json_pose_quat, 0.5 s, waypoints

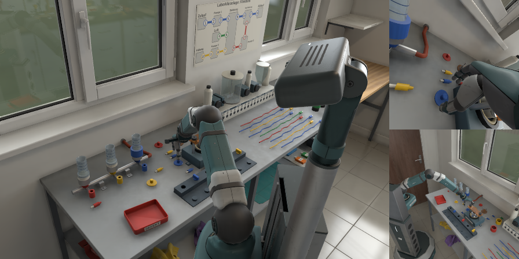R 334 -646 74, 0 0 -100, 37 -93 0, 67, tips 15 6 125, 21 87 126, 4 88 126. Base. Camera 115 641 1025, 9 -85 -53, -99 -14 5
{"arm": {"position": [0.334, -0.646, 0.074], "rotation": [0.001, -0.982, -0.187, -0.002], "gripper": 0.067, "thumb": [0.015, 0.006, 0.125], "index": [0.021, 0.087, 0.126], "middle": [0.004, 0.088, 0.126]}, "base": [0.000, 0.000, 0.000]}

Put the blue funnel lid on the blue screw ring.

{"arm": {"position": [0.326, -0.648, 0.061], "rotation": [-0.001, -0.983, -0.184, 0.000], "thumb": [0.015, 0.005, 0.125], "index": [0.021, 0.088, 0.126]}}
